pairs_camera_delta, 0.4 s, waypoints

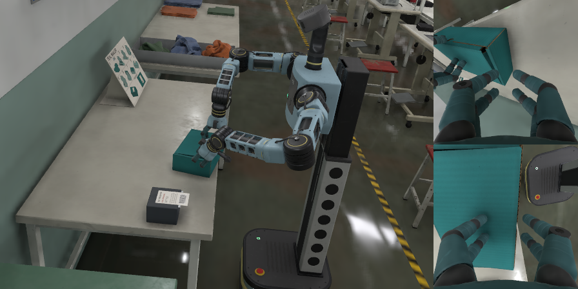R -9 -10 1933, -11 86 49, 96 22 -16, 56, tips 19 -38 131, 19 35 131, -19 35 131, -19 -39 131. L -66 50 1762, -40 34 85, -44 74 -51, 21, tips 18 19 131, 19 -19 131, -19 -20 131, -19 19 131. Base. Camera 1807, 8 -87 -48

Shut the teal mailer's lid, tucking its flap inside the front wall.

R: position x=+0 y=+10 z=+6 rotation rx=-1.2 ry=+2.2 rz=-4.1 grip=-12 thumb thumb_x=+0 thumb_y=+5 thumb_z=+0 index index_x=+0 index_y=-3 index_z=+0 middle middle_x=+0 middle_y=-4 middle_z=+0 ring ring_x=+0 ring_y=+7 ring_z=+0 | L: position x=+0 y=+0 z=+0 grip=+1 thumb thumb_x=+0 thumb_y=+0 thumb_z=+0 index index_x=+0 index_y=+0 index_z=+0 middle middle_x=+0 middle_y=+0 middle_z=+0 ring ring_x=+0 ring_y=+0 ring_z=+0 | base forward=+0 left=+0 turn_left=+0.0
